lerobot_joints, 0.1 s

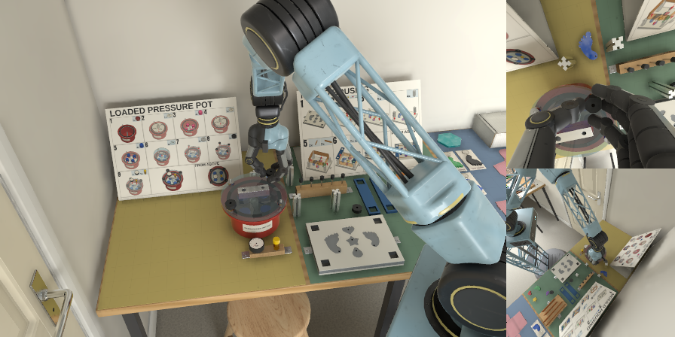R joints 1 46 -37 102 37 45 101, 654 -312 143, 0 0 -100, -92 -38 0, 23, tips 0 -20 176, 30 10 173, 0 27 179, -30 6 173. Torso joints 559. Camera 137 536 974, 43 -64 -64, -85 -53 -4
{"j1.pos": 0.9, "j2.pos": 45.8, "j3.pos": -36.7, "j4.pos": 102.1, "j5.pos": 37.0, "j6.pos": 44.8, "j7.pos": 101.1, "grip.pos": 15, "thumb_x.pos": 0.0, "thumb_y.pos": -19.8, "thumb_z.pos": 175.5, "index_x.pos": 30.3, "index_y.pos": 10.0, "index_z.pos": 173.5, "middle_x.pos": 0.0, "middle_y.pos": 26.9, "middle_z.pos": 179.0, "ring_x.pos": -30.3, "ring_y.pos": 6.0, "ring_z.pos": 173.3, "t1.pos": 559.1}

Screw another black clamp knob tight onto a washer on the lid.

{"j1.pos": -2.5, "j2.pos": 48.0, "j3.pos": -42.0, "j4.pos": 102.0, "j5.pos": 42.2, "j6.pos": 47.2, "j7.pos": 121.1, "grip.pos": 6, "thumb_x.pos": 0.0, "thumb_y.pos": -0.6, "thumb_z.pos": 166.1, "index_x.pos": 30.3, "index_y.pos": 10.4, "index_z.pos": 173.9, "middle_x.pos": 0.0, "middle_y.pos": 3.5, "middle_z.pos": 171.8, "ring_x.pos": -30.3, "ring_y.pos": 5.9, "ring_z.pos": 173.4, "t1.pos": 559.2}
